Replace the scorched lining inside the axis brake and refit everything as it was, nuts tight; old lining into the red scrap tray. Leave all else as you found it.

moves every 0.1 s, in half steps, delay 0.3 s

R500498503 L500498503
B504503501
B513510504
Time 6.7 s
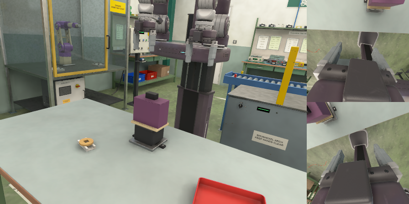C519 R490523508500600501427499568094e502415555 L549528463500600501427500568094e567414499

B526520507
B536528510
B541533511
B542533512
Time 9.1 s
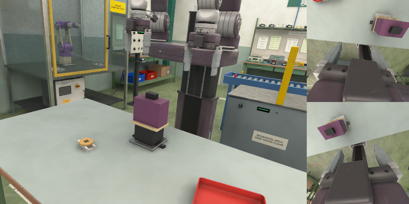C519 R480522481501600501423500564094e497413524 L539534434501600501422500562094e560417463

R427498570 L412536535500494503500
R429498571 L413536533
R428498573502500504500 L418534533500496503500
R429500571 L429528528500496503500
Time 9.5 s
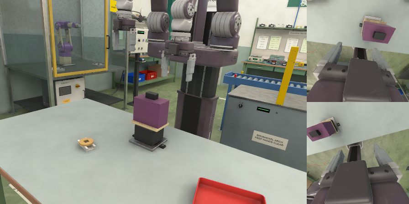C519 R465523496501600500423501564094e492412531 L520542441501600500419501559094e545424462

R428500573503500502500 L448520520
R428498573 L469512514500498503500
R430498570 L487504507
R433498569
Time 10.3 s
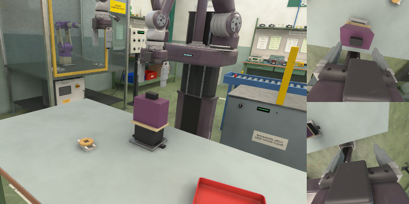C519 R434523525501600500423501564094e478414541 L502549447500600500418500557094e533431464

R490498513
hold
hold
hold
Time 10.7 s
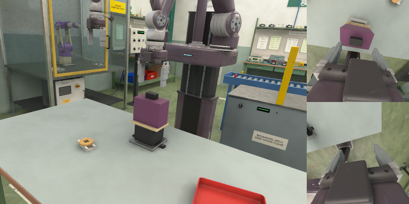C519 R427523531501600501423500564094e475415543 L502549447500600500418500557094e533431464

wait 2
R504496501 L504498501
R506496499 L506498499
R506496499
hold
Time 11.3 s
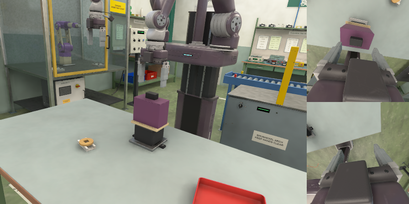C519 R427523531500600501423500564094e475415543 L502549447500600500418500557094e533431464

hold
hold
L503510500500500500471
L504522498
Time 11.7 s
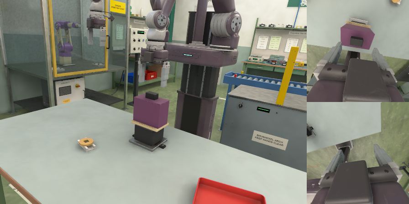C519 R428523531500600501423500564094e475415543 L503549447500600500418500557094e533431464

L507536495
L507542495
L505538497
L505528497
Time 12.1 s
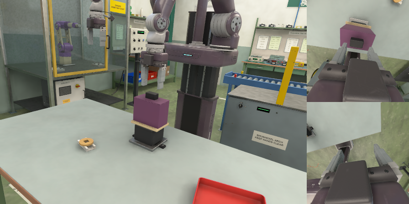C519 R428523531500600501423500564094e475415543 L503554447501600500418501557065e531434462

L504514498
hold
hold
L503498500499500502469
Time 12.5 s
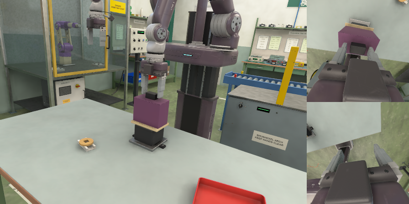C519 R428523531500600501423500564094e475415543 L504560446501600500418500557065e528439460

hold
hold
hold
hold
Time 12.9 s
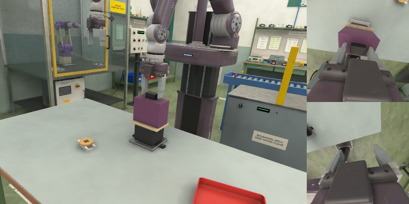C519 R428523531500600501423500564094e475415543 L503560446500600499418500557046e528439460

hold
L504486501
L504472501
L504448501
L503436502
L502432501
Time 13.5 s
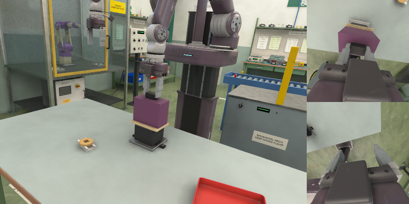C519 R427523531501600501423500564094e475415543 L503558446500600500418500557046e529437461

L503432500
L501434498
L498438503
L487452523
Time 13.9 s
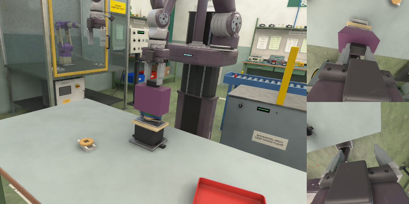C519 R428523531500600501423500564094e475415543 L504544446500600499418500557045e536428465

L471468546
L457484568
L447494580502500501500
L441498586
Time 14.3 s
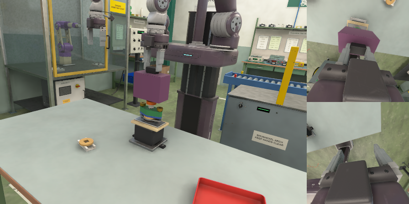C519 R428522531500600501423500564094e475415543 L500534451500600499418501557045e540423471

L441502586
L446516582
L450534577
L458560566
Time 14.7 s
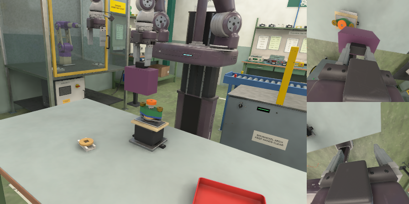C519 R428523531500600501423500564094e475415543 L488534468501600499418501557045e533425480

L469578549
L476590537
L481594531
L487598526502500501500
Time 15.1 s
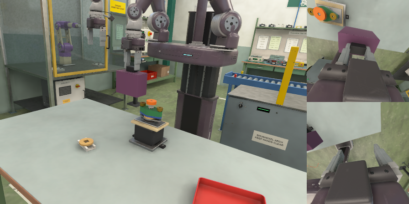C519 R428523531500600501423500564094e475415543 L478546483501600499418501557045e522434486

L490596520
L496592512
L500586503
L503562500
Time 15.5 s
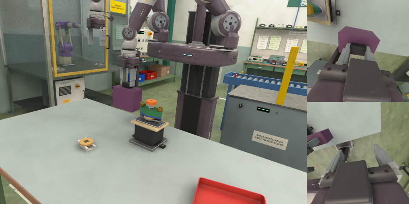C519 R428523531500600501423500564094e475415543 L474567488501600500418501557045e511450489

L503542500
L503526500
L506518499
L503508500
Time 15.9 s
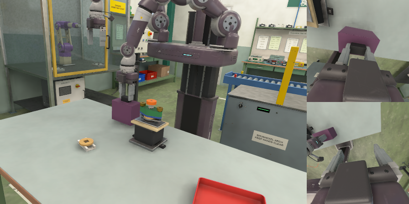C519 R428523531500600501423500564094e475415543 L474581489500600500418500557045e507462489

hold
hold
hold
L503504500502500501521
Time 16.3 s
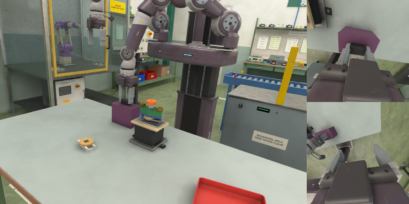C519 R428523531500600501423500564094e475415543 L474584489500600499418501557045e506464489

hold
hold
hold
L504492501
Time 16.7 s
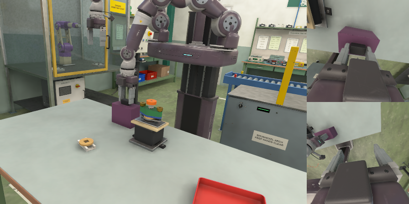C519 R428523531500600501423500564094e475415543 L474584489500600499418500557066e506465489

L504480501
L504460501
L504434498
L510420487500502500500
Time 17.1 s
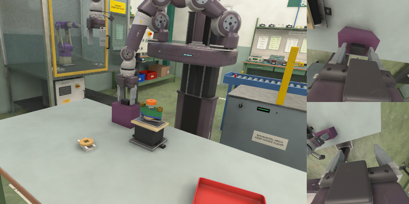C519 R428523531500600501423500564094e475415543 L474583489500600500418500557066e507463489

L520418475500504500500
L528432464500512497490
L536454454500524497500
L542472444498532499500
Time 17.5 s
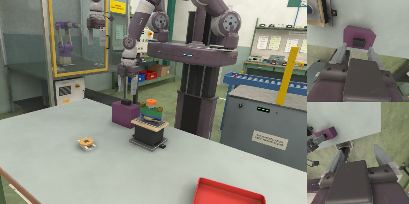C519 R428523531501600501423500564094e475415543 L476567486499600500418499558066e512449487

L546486435500536500500
L550494430498536499500
L554498425498534499500
L555500424498534499500
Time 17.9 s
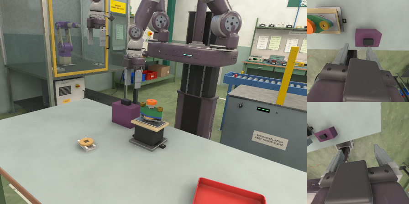C519 R428523531500600501423500564094e475415543 L484560474499600500433499574056e518442480

L554500425498534499500
L554498428498534499500
L549498434497532500500
L540500445498526499500
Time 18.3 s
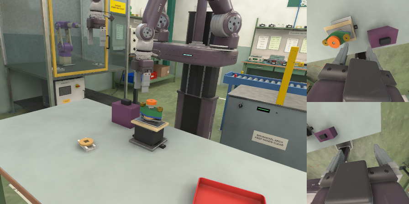C519 R428523531500600501423500564094e475415543 L495560458500600501454499589056e524440469

L527500463498516499500
L516498480498508499500
hold
hold
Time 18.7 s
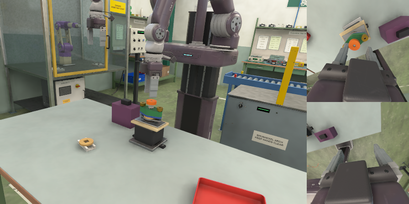C519 R428523531500600501423500564094e475415543 L503560447500600501472499596056e528439461

hold
hold
hold
L503506500
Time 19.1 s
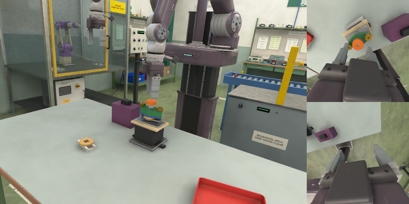C519 R428523531500600501423500564094e475415543 L503560446500600500473500596056e529439460

L503514500
L502524501499502502500
L502530501
L503526502
L503518502
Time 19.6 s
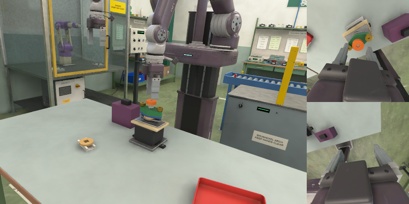C519 R428523531500600501423500564094e475415543 L503562445500600500473500596056e527442460

hold
L503500500
hold
L503500500500500500471
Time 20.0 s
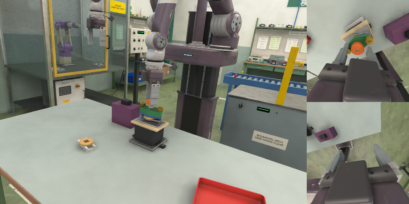C519 R428523531500600501423500564094e475415543 L503568446500600500474500597056e525445459

hold
hold
hold
hold
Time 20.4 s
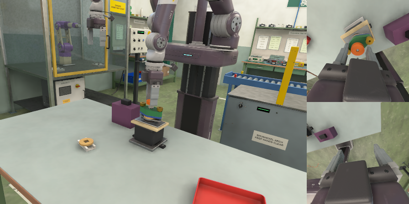C519 R428523531500600501423500564094e475415543 L503568446500600500474500597039e525445459

hold
L502486501
L500474497
L488458486500502500500
L469456468499506502500
L451478449499512502500
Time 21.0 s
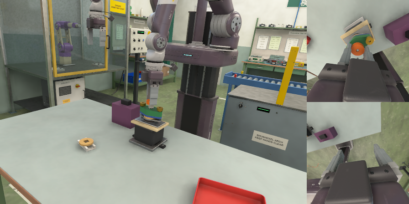C519 R427523531501600501423500564094e475415543 L503566446500600500474500597039e526444459

L435498434500516500500
L432520431500518500500
L437540438499518502500
L445560447498518503500
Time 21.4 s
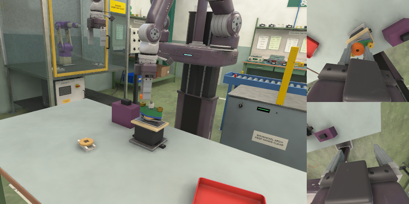C519 R428523531500600501423500564094e475415543 L493561436500600500482500598039e525445456

L456574455498518503500
L467586464499518502500
L474594472499518502500
L482600484498518503500
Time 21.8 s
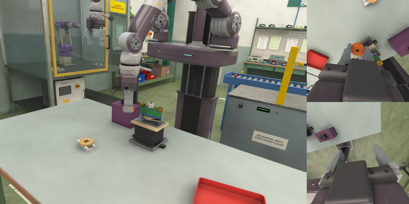C519 R428523531500600501423500564094e475415543 L480573424500600500496500600039e518463449

L492600491498518503500
L498594499499516502500
L502584501499514502500
L502560501
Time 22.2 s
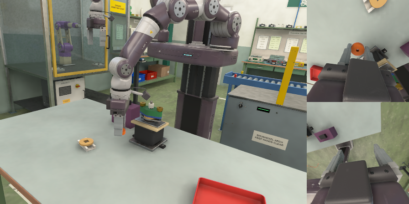C519 R428523531500600501423500564094e475415543 L476595419500600500509500600039e515486446

L503542502499506502500
L502526501
L503518502
L504508501
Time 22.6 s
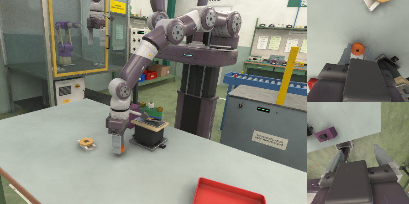C519 R428523531500600501423500564094e475415543 L476609419500600500517500599039e516501446

hold
hold
L504502501500500500518
hold
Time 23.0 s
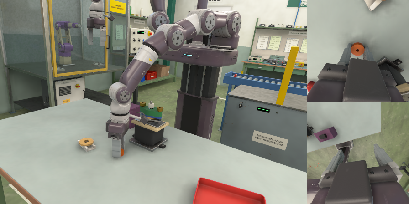C519 R428523531500600501423500564094e475415543 L476611419500600500517501599039e516504447

L502500501
hold
L502496501
L503488500
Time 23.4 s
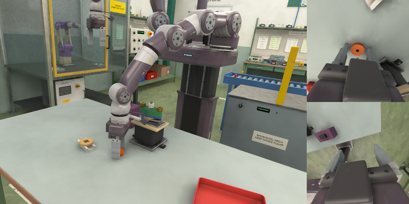C519 R428523531500600501423500564094e475415543 L476611419500600500517500599057e516504447

L503474500
L502452501500504500500
L502430501500508500500
L504412501500512500500
L506402502500516500500
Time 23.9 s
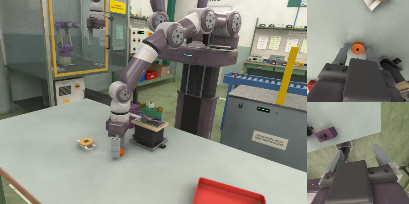C519 R428523531500600501423500564094e475415543 L476608419500600499517501598057e515497446

L511402509501518498500
L519402518501518498477
L530408526501518498500
L538412535501518498500
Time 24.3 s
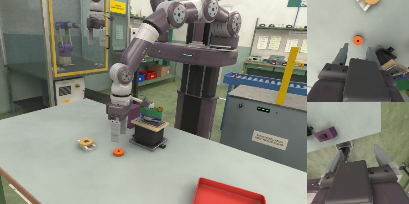C519 R428523531500600501423500564094e475415543 L476589419499600499527501596057e516477447

L548424545501516498500
L556436552501518498500
Re498502499 L564454561501518498500e525426527
L569472564501518498500
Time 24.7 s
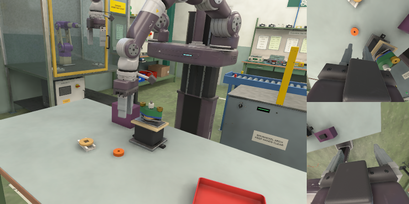C519 R428523531501600501423500564094e475415543 L482570426499600499540501592034e521455451

L564488561501516498500
L559500554501514498500
L543506539501510498500
L527504524501506498500
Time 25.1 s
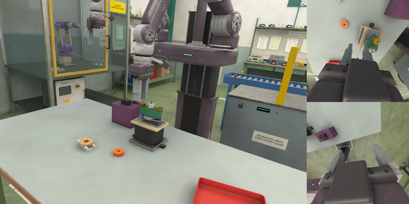C519 R428523531501600501423500564094e475415543 L496561438499600499551502586034e526442458

L514502511
hold
hold
hold
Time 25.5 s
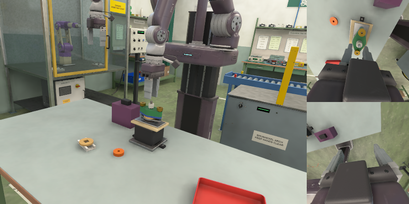C519 R428523531500600501423500564094e475415543 L503562446499600499557501582034e527440460

hold
L502506501
L502518501
L504530501
L504538501
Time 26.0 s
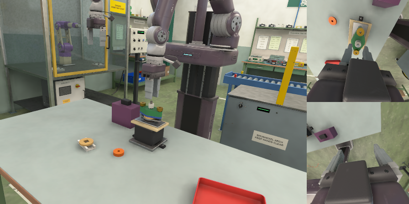C519 R428523531500600501423500564094e475415543 L503562446499600499557501582034e527441460

L501532498500500500500
L503522500
L504510501
hold
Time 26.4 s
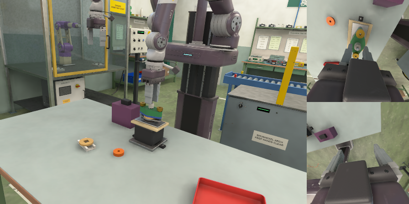C519 R428523531500600501423500564094e475415543 L503569446500600500557500582034e524447458

hold
L502498501500500500482
hold
hold
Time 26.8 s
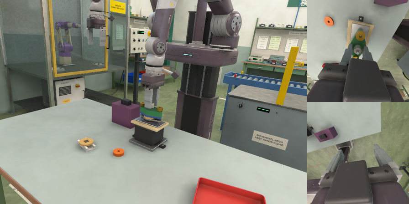C519 R428523531500600501423500564094e475415543 L504571446500600500557500582034e523448457

hold
hold
L503498500500500500495
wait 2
L503488500
L503472500
L501454498
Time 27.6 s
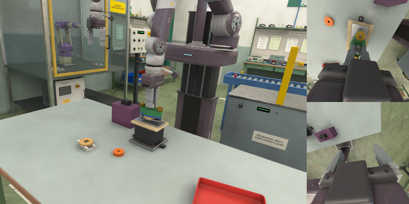C519 R428523531500600501423500564094e475415543 L503571446500600500557500582021e523448457

L499446492500502500500
L489458466500512500500
L478476437500524500500
L472496419500530500500
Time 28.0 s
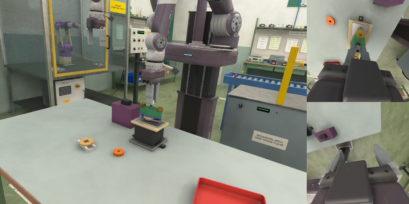C519 R428523531500600501423500564094e475415543 L503564446500600500557500582021e527441459

L470510415499534502500
L472526419499534502500
L474542429497534500500
L478558440497534500500
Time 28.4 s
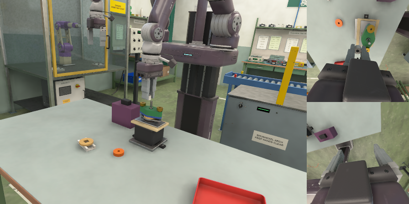C519 R428523531500600501423500564094e475415543 L498561432500600501571499570021e527445451

L482574445497536500500
L485582455498534503500
L488588467498534503500
L493592479499534502500
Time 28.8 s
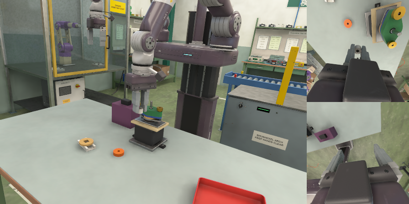C519 R428523531500600501423500564094e475415543 L492571417501600501587499549021e523461442

L497594490499534502500
L500592497498532503500
L502582501498528503500
L503562502499522502500
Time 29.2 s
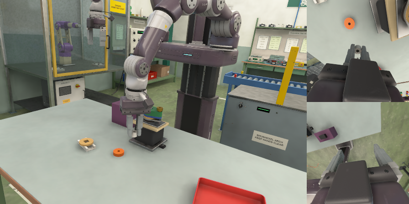C519 R428523531500600501423500564094e475415543 L489591410501600501597499525021e521482438

L502542501497514500500
L502528501
L502520504
hold
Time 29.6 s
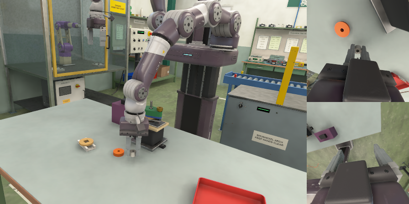C519 R428523531500600501423500564094e475415543 L489607410500600501600500506021e521495438

L502502501
hold
hold
L502502501500500500513
